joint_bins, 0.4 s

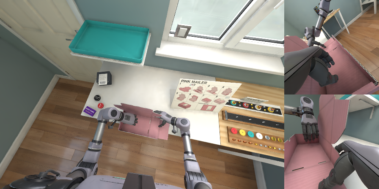R joints -10 10 73 -101 67 110, 322 -95 808, -23 56 -79, 71 66 26, 96, tips 18 -9 123, 26 103 125, 5 106 125, -16 106 122, -40 102 103. L joints -13 7 101 -135 91 85, 278 105 846, 1 -2 -100, 10 99 -2, 32, tips 15 -24 124, 23 -70 125, 5 -70 125, -13 -71 121, -33 -71 109. Torso joints 637. Base. Head 7 69. Camera 215 7 1644, 36 4 -93, 12 -99 0

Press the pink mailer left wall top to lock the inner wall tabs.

128 128 128 128 128 128 255 128 128 128 128 129 128 128 128 128 128 128 128 128 128 128 130 124 97 126 108 107 85 128 128 128 128 128 128 128 128 128 128 128 128 128 128 128 128 128 128 128 128 128
